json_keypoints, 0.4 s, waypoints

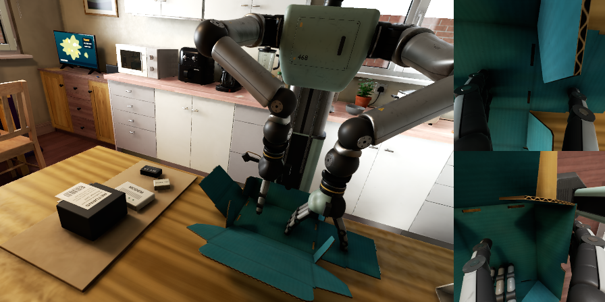R 442 -54 871, -13 1 -99, -99 4 13, 126, tips 0 -75 145, 23 75 146, 0 75 146, -23 75 146. L 522 111 837, 6 -2 -100, 6 100 -1, 126, tips 0 77 145, 23 -75 146, 0 -74 147, -23 -74 147. Base. Camera 1094 13 1313, -86 -29 -43, -36 93 9
{"right": {"points": [457.0, -55.2, 990.3, 514.1, -57.2, 861.9, 369.3, -51.1, 880.6], "thumb": [0.0, -75.1, 145.0], "index": [23.0, 75.2, 146.1], "middle": [0.0, 75.3, 146.1], "ring": [-23.0, 75.1, 146.2]}, "left": {"points": [514.8, 113.5, 957.2, 526.2, 184.3, 836.5, 518.0, 38.5, 838.5], "thumb": [0.0, 76.7, 144.6], "index": [23.0, -74.7, 146.4], "middle": [0.0, -73.5, 146.8], "ring": [-23.0, -74.1, 146.9]}, "base": [0.0, 0.0, 0.000]}

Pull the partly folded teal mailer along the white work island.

{"right": {"points": [458.6, -55.0, 989.3, 515.9, -57.2, 861.1, 371.1, -51.0, 879.5], "thumb": [0.0, -75.9, 144.6], "index": [23.0, 73.6, 146.8], "middle": [0.0, 73.6, 147.0], "ring": [-23.0, 73.1, 147.2]}, "left": {"points": [516.4, 113.5, 956.1, 527.7, 184.4, 835.3, 519.5, 38.5, 837.3], "thumb": [0.0, 75.5, 144.9], "index": [23.0, -73.5, 146.6], "middle": [0.0, -74.7, 145.9], "ring": [-23.0, -74.0, 147.0]}, "base": [0.0, -0.1, 0.000]}
